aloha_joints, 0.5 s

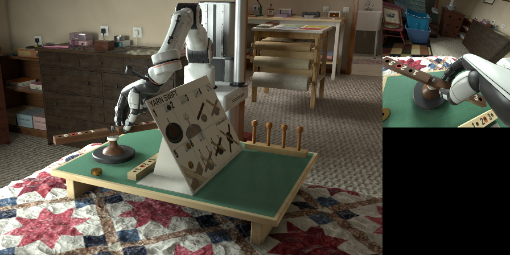R joints -16 54 58 -72 111 118, 742 26 880, 25 -19 -95, -57 -82 2, 26, tips 22 45 175, 33 92 177, 9 93 176, -14 61 80, -31 59 72. Torso joints 470. Base. Camera 1986 886 1348, -86 -41 -30, -43 90 0
[-0.281, 0.941, 1.011, -1.249, 1.938, 2.058, 0.19, 0.022, 0.045, 0.175, 0.033, 0.092, 0.177, 0.009, 0.093, 0.176, -0.014, 0.061, 0.080, -0.031, 0.059, 0.072, 0.470, 0.000, 0.000, 0.000]

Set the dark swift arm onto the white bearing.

[-0.280, 0.954, 1.019, -1.237, 1.913, 2.083, 0.08, 0.025, 0.074, 0.165, 0.031, 0.075, 0.172, 0.008, 0.079, 0.172, -0.015, 0.061, 0.080, -0.030, 0.059, 0.073, 0.470, 0.000, 0.000, 0.000]
